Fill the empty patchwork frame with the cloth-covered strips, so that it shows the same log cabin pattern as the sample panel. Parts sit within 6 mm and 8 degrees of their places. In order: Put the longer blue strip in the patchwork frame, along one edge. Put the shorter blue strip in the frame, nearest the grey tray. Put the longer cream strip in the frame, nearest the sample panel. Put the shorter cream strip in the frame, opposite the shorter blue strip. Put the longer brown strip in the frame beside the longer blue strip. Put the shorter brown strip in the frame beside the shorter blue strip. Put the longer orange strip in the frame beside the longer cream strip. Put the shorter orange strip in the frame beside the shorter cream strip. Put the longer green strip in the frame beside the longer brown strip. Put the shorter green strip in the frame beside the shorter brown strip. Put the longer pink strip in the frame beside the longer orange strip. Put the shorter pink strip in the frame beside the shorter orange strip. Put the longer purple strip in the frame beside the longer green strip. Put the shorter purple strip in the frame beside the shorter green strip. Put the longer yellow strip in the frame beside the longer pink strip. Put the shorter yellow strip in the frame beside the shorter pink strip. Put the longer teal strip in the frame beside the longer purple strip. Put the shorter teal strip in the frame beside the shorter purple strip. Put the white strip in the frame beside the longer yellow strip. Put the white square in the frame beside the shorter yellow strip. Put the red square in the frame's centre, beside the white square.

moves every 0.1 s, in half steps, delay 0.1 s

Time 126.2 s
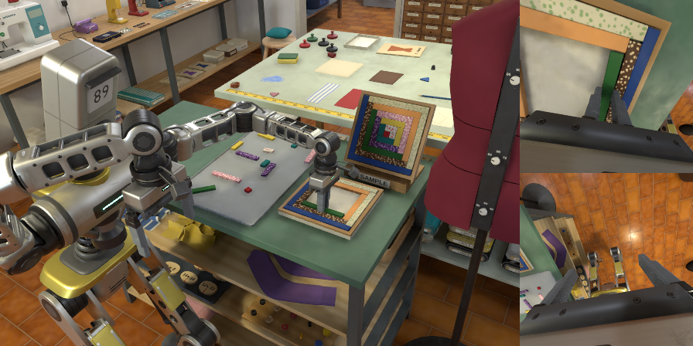C534 R444643414500600500444500417110e375602396 L527726529493599490445488417020e471667574

L500500500500500500500
hold
L500500498
L494500492
L491500486
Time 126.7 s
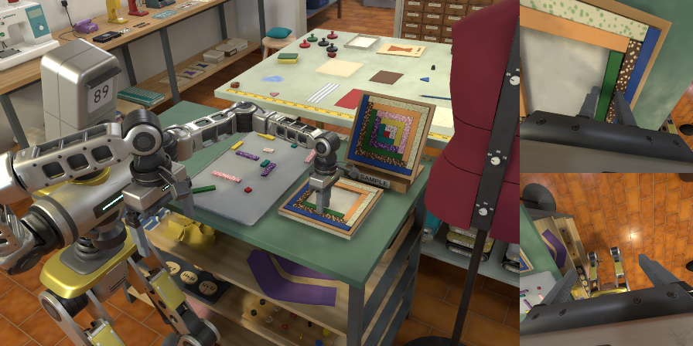C534 R444643414500600500444500417110e375602396 L527727529493599490445488417029e471667574

L492500490
hold
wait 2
L500500502
L502496504502500500500
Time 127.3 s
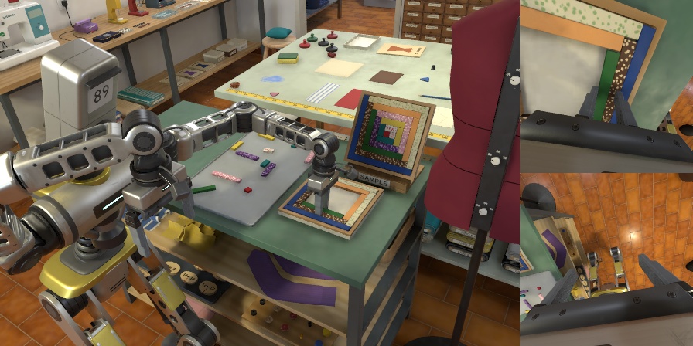C534 R444643414500600500444500417110e375602396 L526726527494599490445488417030e471667574

L504482506510500492500
L504466506519500487500
L496454504514496491500
L484450501506490496500
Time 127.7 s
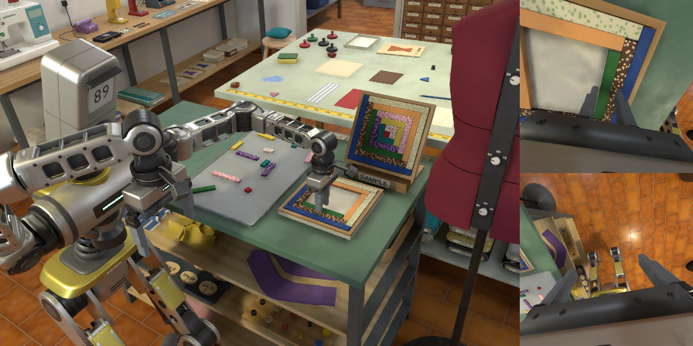C534 R444643414500600500444500417110e375602396 L527723529498600497445497417029e471666574

L470452499502482500500
L456458496500474500500
L444476495500468500500
L436496497500464500500
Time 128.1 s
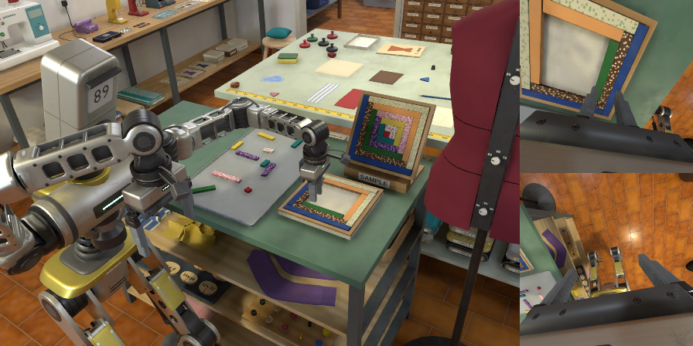C534 R444643414500600500444500417110e375602396 L521713528500600500456500410029e468664577

L434504497500462502500
L434506495500462502500
L434506495500462500500
L434506497500462500500
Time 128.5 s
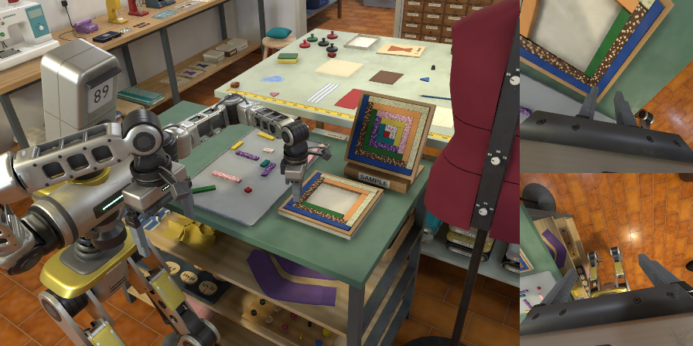C534 R444643414500600500444500417110e375602396 L507713527500600500481500402029e462663583

L436504497500462502500
L438504495498464502500e475502519
L446504496498470500500e479504515
L460504498500476500500e485504511
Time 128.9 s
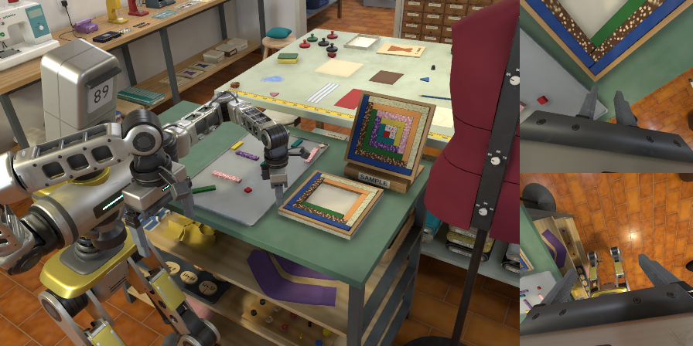C534 R444643414500600500444500417110e375603397 L493714526500600500509500400029e456663588

L478502501
L492502500500496502500
L500500500
hold
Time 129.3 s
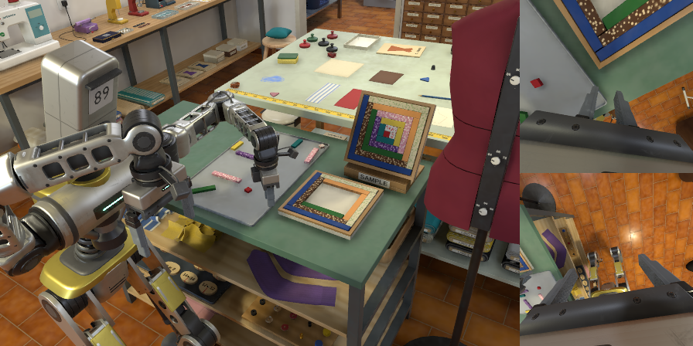C534 R444643414500600500444500417110e375603397 L488714526500600500520500402029e453663589

B499500500
B493500500
B483500500
B471500500
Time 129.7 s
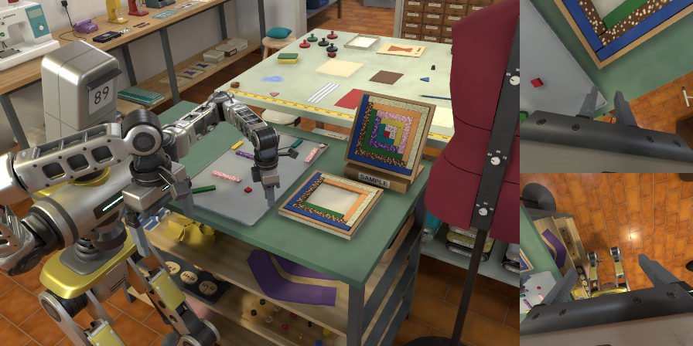C534 R443643414500600500444500417110e374603397 L487714527500600500520500402029e453663590

B460500501
B450500501
B443500501
B437500500
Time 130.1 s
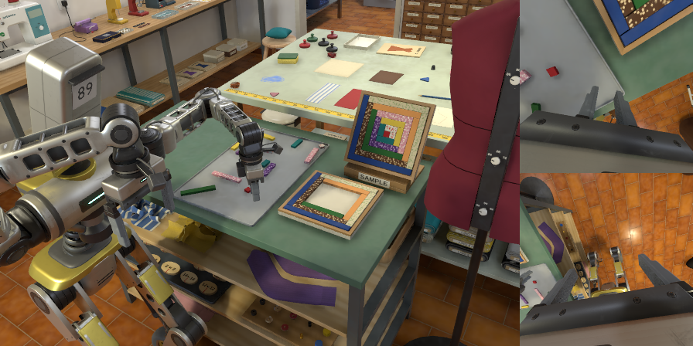C534 R430643423500600500445500417110e361603406 L474714536500600500520500402029e439663599

B434500501
B433500501
B435500501
B439500500
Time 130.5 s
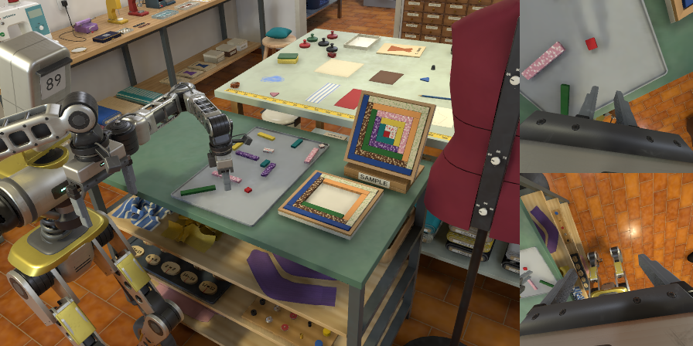C534 R407643439500600500445500417110e339603421 L451714551500600500520500402029e416663614

B444500501
B452500501
B462500501
B474500500
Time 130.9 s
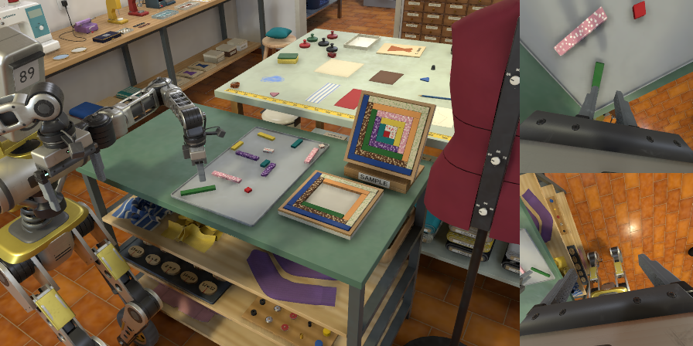C534 R387643452500600500445500416110e318603435 L430714565500600500520500402029e395663628

B485500500
hold
hold
hold
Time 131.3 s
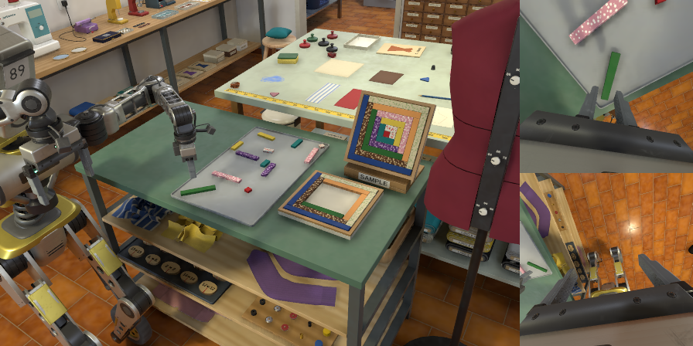C534 R380643457500600500445500416110e312603439 L424714569500600500520500402029e389663632

hold
hold
hold
hold
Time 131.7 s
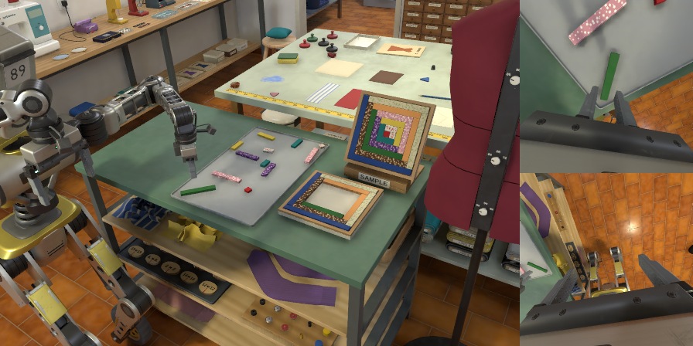C534 R381643456500600500445500416110e312603439 L424714569500600500520500402029e389663632

L506500492
L511500486500502500500
hold
hold
L500500500
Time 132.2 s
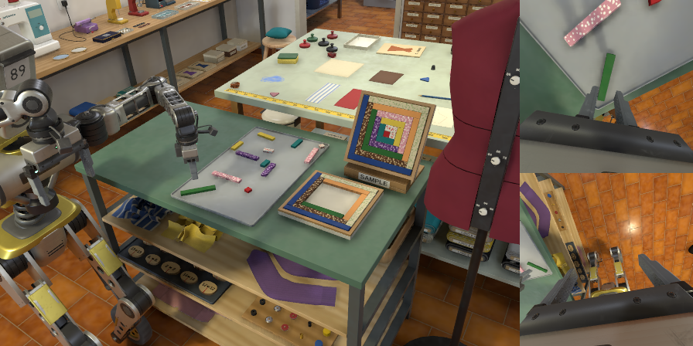C534 R381643456500600500445500416110e312603439 L425714567500600500520500402029e391663631

hold
hold
hold
L500536502
L502570504500498500500
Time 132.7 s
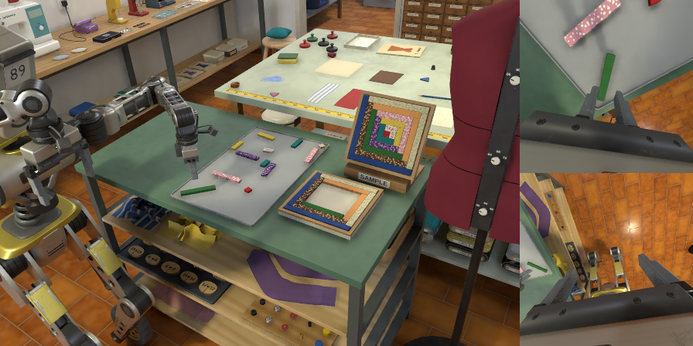C534 R381643456500600500445500416110e312603439 L426715567500600500520500402029e391663631

L502574504
L500558502
L500534500
L500514500
